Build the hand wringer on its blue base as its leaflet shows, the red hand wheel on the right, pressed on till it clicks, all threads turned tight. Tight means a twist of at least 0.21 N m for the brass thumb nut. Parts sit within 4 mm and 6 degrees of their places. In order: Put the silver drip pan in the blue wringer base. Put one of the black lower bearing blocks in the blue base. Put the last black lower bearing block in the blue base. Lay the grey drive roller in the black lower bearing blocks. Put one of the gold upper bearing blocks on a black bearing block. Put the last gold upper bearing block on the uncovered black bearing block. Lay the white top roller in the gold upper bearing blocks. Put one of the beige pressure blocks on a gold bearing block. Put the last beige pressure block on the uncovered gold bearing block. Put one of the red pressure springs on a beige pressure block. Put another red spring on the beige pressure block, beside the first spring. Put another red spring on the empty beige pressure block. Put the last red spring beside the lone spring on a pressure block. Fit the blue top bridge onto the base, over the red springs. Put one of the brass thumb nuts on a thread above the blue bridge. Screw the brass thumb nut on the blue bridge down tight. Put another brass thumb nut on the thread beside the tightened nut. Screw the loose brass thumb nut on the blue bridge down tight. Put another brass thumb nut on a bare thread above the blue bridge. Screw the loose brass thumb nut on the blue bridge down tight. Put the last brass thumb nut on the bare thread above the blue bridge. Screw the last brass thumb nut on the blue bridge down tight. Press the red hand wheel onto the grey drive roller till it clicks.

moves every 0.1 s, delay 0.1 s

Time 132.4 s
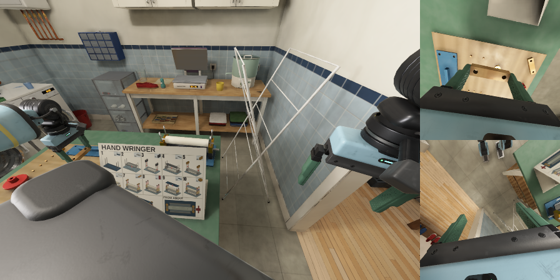C539 R564565285500600500411500546110e622544248 L367608360501600501487502401081e366551281 E527540

L543485531500501500500
L545486529500501500500
L546488527500501500500
L547489526500501500500
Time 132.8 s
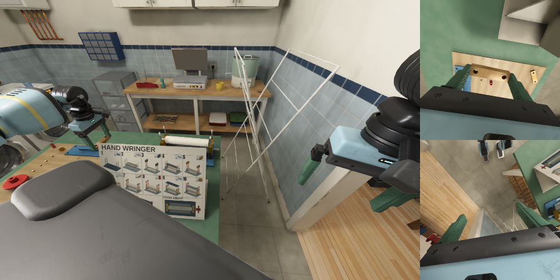C539 R564565285500600500411500546110e622544248 L383603371501600501486501401081e370549292 E527540

L548491524
L550493522e521492529
L551494521
L551494519501501500500
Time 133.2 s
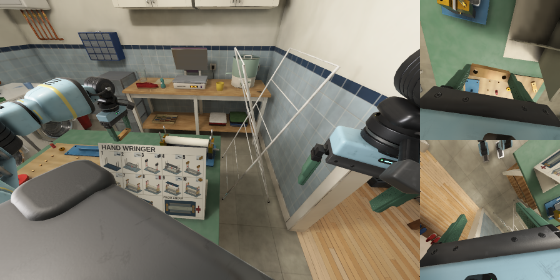C539 R564565286500600500411500546110e623544248 L405599381501600501485501401081e379547305 E527540

L552498516
L553498515500500500500
L553500513
L554502511
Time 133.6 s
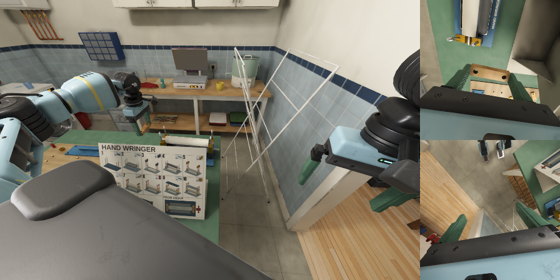C539 R564565286500600500411500546110e622544248 L428598388501600500485501401081e390544316 E527540

L554503509501499500500
L554504508e533496520
L554505507
L554505507
